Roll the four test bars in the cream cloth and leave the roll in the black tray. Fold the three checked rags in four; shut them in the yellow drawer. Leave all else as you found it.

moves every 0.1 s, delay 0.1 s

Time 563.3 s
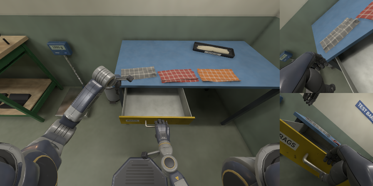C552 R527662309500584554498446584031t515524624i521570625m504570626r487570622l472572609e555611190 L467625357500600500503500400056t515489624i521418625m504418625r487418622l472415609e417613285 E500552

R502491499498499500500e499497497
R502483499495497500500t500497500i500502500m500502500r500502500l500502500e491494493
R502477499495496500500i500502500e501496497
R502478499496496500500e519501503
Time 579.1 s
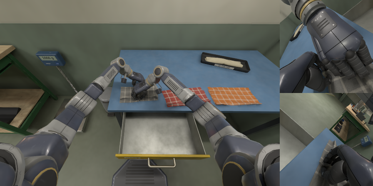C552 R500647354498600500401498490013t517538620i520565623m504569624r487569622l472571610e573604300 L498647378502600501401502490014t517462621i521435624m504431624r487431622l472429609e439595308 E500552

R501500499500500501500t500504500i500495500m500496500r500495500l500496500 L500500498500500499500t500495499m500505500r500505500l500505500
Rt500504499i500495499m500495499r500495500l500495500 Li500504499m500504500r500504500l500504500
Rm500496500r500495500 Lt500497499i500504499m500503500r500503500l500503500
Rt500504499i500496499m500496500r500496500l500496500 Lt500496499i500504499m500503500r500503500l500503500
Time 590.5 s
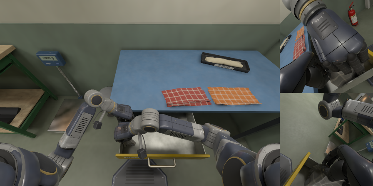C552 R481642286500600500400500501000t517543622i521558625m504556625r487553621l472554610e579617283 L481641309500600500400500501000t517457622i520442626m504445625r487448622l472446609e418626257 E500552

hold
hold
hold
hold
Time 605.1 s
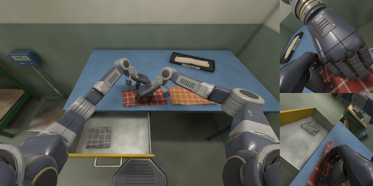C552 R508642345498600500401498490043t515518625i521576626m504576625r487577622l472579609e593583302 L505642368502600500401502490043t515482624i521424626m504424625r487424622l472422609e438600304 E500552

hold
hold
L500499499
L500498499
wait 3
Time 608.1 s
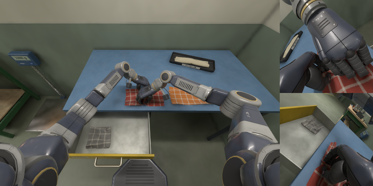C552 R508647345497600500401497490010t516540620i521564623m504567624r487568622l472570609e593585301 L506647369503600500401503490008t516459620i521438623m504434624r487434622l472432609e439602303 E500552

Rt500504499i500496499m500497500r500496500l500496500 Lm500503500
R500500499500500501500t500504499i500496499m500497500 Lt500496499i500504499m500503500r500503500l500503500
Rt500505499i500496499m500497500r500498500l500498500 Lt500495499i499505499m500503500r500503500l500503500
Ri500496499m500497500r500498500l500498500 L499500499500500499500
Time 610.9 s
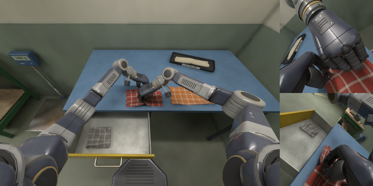C552 R508640344493600499401493490000t516544621i521559625m504558625r487556622l472557609e595583301 L505640368507600501401507490000t517457622i521442625m504442624r487447622l472445609e437602303 E500552

R499479498500501499500 L500479498499501501500e499488508
R499478498 L500478498500501501500e499487509
R499477498500501499500 L500478498500501501500
R499477498 L501477498500501501500
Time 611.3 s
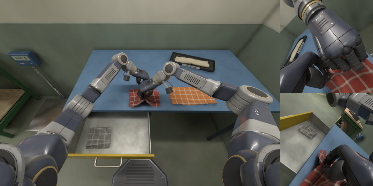C552 R508631344495600499401495491000t516544621i520559625m504558625r487554622l472556609e596578302 L505631368505600501401505491000t517457622i521442625m504442624r487447622l472445609e436598306 E500552

R499478498500501499500 L501477498500501501500
R498479497501501498500e500485504 L500478498500501501500
R498479497e500484504 L499479497500501501500t500488495
R498479496500501499500 L499479496500501501500
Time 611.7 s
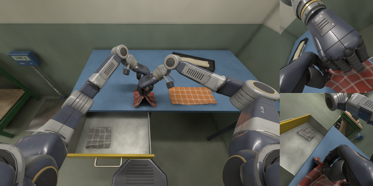C552 R507622344497600500400497493000t516544621i520559625m504558625r487554622l472556609e596572303 L506622368503600500400503493000t517457622i521442625m504442624r487447622l472445609e436593308 E500552

R498479495 L499479496500501501500
R498479495500501499500 L500479495500501501500
R498479495500501499500 L500479495500501502500
R498479494500501499500e499486502 L499479494
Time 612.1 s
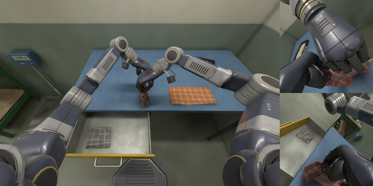C552 R507612342498600500400498494000t516544621i520559625m504558625r487554622l472556609e597566304 L506612366502600500400502494000t517457622i521442625m504442624r487447622l472445609e436589310 E500552

R498481494500501499500e499484502 L499481494500501501500
R499488496500501499500e498491502 L499488496
hold
hold
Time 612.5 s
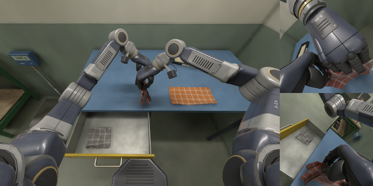C552 R506605341500600500400500496000t516544621i520559625m504558625r487554622l472556609e597561304 L505605365500600500400500495000t517457622i521442625m504442624r487447622l472445609e436586312 E500552

R500500499
hold
hold
hold
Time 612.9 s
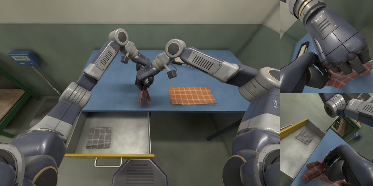C552 R506605341500600500400500496000t516544621i520559625m504558625r487554622l472556609e597561304 L505605365500600500400500495000t517457622i521442625m504442624r487447622l472445609e436586312 E500552

hold
L500500498
hold
hold
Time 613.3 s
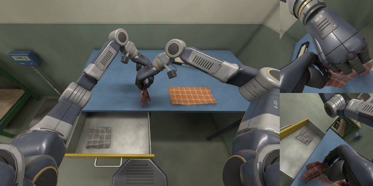C552 R506605341500600500400500496000t516544621i520559625m504558625r487554622l472556609e597561304 L505605365500600500400500496000t517457622i521442625m504442624r487447622l472445609e436586312 E500552

L499499499
hold
hold
hold
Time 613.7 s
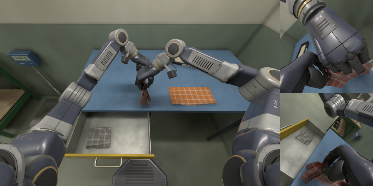C552 R506605341500600500400500496000t516544621i520559625m504558625r487554622l472556609e597561304 L505605365500600500400500495000t517457622i521442625m504442624r487447622l472445609e436586312 E500552

hold
hold
hold
R498500486 L499500486500501500500
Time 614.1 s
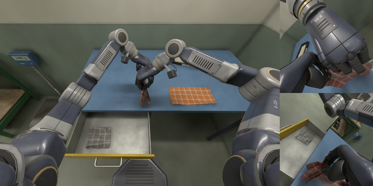C552 R506605341500600500400500496000t516544621i520559625m504558625r487554622l472556609e597561304 L505605365500600500400500495000t517457622i521442625m504442624r487447622l472445609e436586312 E500552

R496500474500501500500 L498500474
R496500469 L496500469500501500500e487513492
R496500470501501500500e508495494 L496500470e488512492
R496501471500501500500 L497501471499501500500e491513491
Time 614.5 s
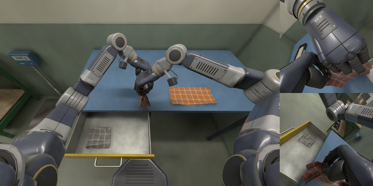C552 R505605330500600500400500497000t516544621i520559625m504558625r487554622l472556609e600561302 L504605354500600501400500497000t517457622i521442625m504442624r487447622l472445609e432590309 E500552

R496502472500502500500 L497503472499502500500e492512491
R496502472 L497503472
R496502471500501500500 L497502471500501500500
R495503469 L496502470
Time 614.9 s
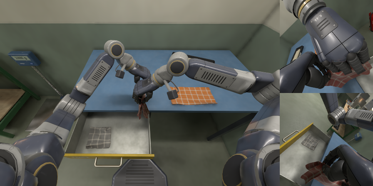C552 R503606318500600500400500499000t516544621i520559625m504558625r487554622l472556609e603559299 L503607342500600500400500499000t517457622i521442625m504442624r487447622l472445609e428596305 E500552

R495504469e503496498 L496503469
R495505468e501494499 L495505468
R495506467499501500500e500496500 L495506467499501500500
R495507469e499496501 L495507469
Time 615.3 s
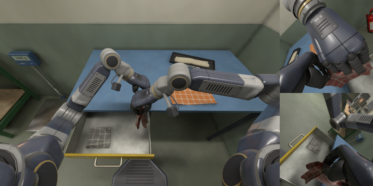C552 R501609305500600500400500500000t516544621i520559625m504558625r487554622l472556609e604557298 L501609329500600500400500499000t517457622i521442625m504442624r487447622l472445609e425603299 E500552

R495508471e497497503 L496508472e494514485
R496509476500500500500 L497509476500501500500
R497510481 L498510481
R499513485 L499514486
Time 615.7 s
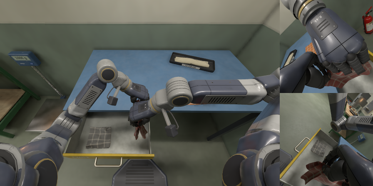C552 R500613294500600500400500500000t516544621i520559625m504558625r487554622l472556609e603556299 L500613317500600500400500501000t517457622i521442625m504442624r487447622l472445609e423609292 E500552

R500515489 L500516489
R500519491 L501519491
R501522492 L501521492
R501522494e499511500 L501521494
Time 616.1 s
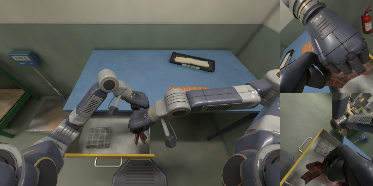C552 R500620289500600500400500500000t516544621i520559625m504558625r487554622l472556609e602559300 L500620313500600500400500501000t517457622i521442625m504442624r487447622l472445609e423615285 E500552

R501521496e498510500 L501521496
R501519498e499511499 L501520498
R503518499e501510497 L502518499
R504517499 L504517499
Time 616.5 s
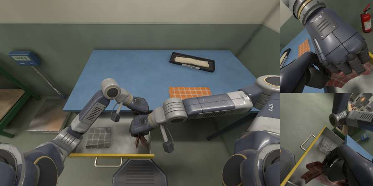C552 R500629288500600499400500500000t516544621i520559625m504558625r487554622l472556609e602564300 L501630312500600500400500501000t517457622i521442625m504442624r487447622l472445609e423620278 E500552

R505516499 L505516499
R506516499 L506515499
R507515499 L506515500
R507514499 L507515499
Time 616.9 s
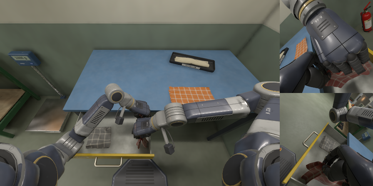C552 R503637288500600499400500500000t516544621i520559625m504558625r487554622l472556609e604569298 L503637312500600500400500501000t517457622i521442625m504442624r487447622l472445609e425623274 E500552

R507513499 L508513499
R504508499 L505508499
hold
R500500499
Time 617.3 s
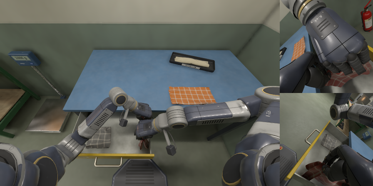C552 R505641288500600500400500500000t516544621i520559625m504558625r487554622l472556609e606571295 L506642312500600500400500501000t517457622i521442625m504442624r487447622l472445609e426624272 E500552

hold
hold
hold
hold
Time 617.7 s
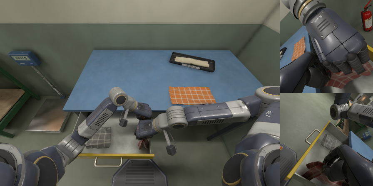C552 R505641288500600500400500500000t516544621i520559625m504558625r487554622l472556609e606571295 L506642312500600500400500501000t517457622i521442625m504442624r487447622l472445609e426624272 E500552

hold
hold
hold
hold
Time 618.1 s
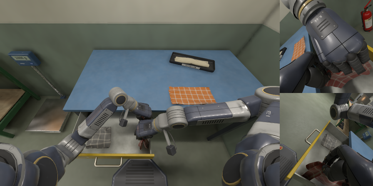C552 R505641288500600500400500500000t516544621i520559625m504558625r487554622l472556609e606571295 L506642312500600500400500501000t517457622i521442625m504442624r487447622l472445609e426624272 E500552

hold
hold
hold
hold
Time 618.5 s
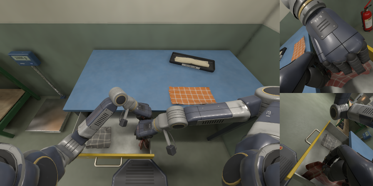C552 R505641288500600500400500500000t516544621i520559625m504558625r487554622l472556609e606571295 L506642312500600500400500501000t517457622i521442625m504442624r487447622l472445609e426624272 E500552

hold
hold
hold
R498507499 L498507499
R496514499 L496514499
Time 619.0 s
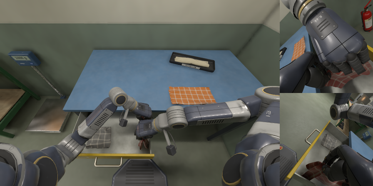C552 R505641288500600500400500500000t516544621i520559625m504558625r487554622l472556609e606571295 L506642312500600500400500501000t517457622i521442625m504442624r487447622l472445609e426624272 E500552

R492514499501500499500 L493514499500500499500
R489511499501501498500 L489510499500500498500e497504484
R484508498500500498500 L484509499500500498500
R481508499500500498500 L481508499500500498500
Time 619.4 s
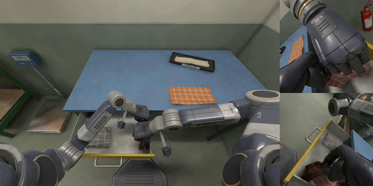C552 R502647288501600500400501501000t516544621i520559625m504558625r487554622l472556609e603577296 L503647312502600500400502501000t517457622i521442625m504442624r487447622l472445609e426627266 E500552

R480508499500500497500 L480508499500500498500
R481508499 L481508499500500498500
R484509499500500498500 L484509499500500497500
R486509499500500497500e479507510 L486509499500500497500
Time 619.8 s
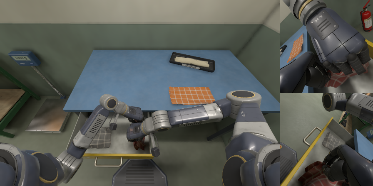C552 R494651288505600500400505500000t516544621i520559625m504558625r487554622l472556609e593584302 L495651312505600500400505501000t517457622i521442625m504442624r487447622l472445609e427629256 E500552

R486510499501500497500e479507509 L486510499500500498500
R486511499501500498500e481508507 L486511499500500498500
R487511499500500498500e482508505 L487512499500500497500
R488511499500500497500 L488511499500500497500
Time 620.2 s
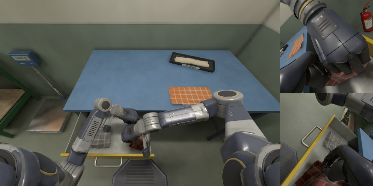C552 R488656288509600500400509501000t516544621i520559625m504558625r487554622l472556609e584588305 L488656312510600500400510500000t517457622i521442625m504442624r487447622l472445609e431631249 E500552

R489511498500500497500 L489511499500500498500
R489511499500500497500 L489511499500500498500
R489511499 L489511499500500498500
R489511499500500498500 L489511499500500498500
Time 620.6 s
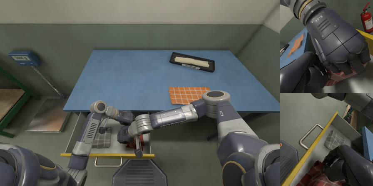C552 R483661288514599500401514500000t516544621i520559625m504558625r487554622l472556609e576591307 L483661312514599500401514500000t517457622i521442625m504442624r487447622l472445609e435632244 E500552

R489510499501500498500 L489511499500500498500
R490510499501500498500 L489510499500500498500
R490510499500500498500 L490510499500500498500
R490510499500500498500 L490510499500500498500
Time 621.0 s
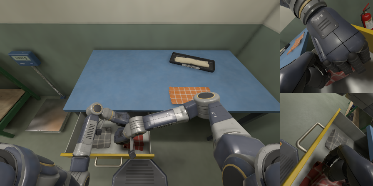C552 R478666288517598500402517501000t516544621i520559625m504558625r487554622l472556609e569594308 L479666312517598500402517500000t517457622i521442625m504442624r487447622l472445609e439633241 E500552

R490510499500500498500 L490510499500500498500
R490510499500500498500 L490509499500500498500
R490508499 L490509499e495500499
R490507499500500499500 L490508499501500499500e494500500
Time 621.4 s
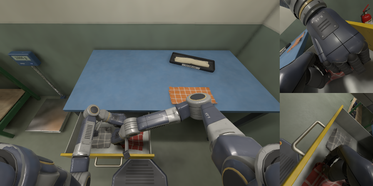C552 R474671288521598500402521500000t516544621i520559625m504558625r487554622l472556609e562596308 L474671312521598500402521500000t517457622i521442625m504442624r487447622l472445609e440633241 E500552

R490508499500500498500 L490507499501500498500e495499500
R490508499 L489507499e495499501
R490506499501500499500 L489507499500500499500
R491505499 L490506499
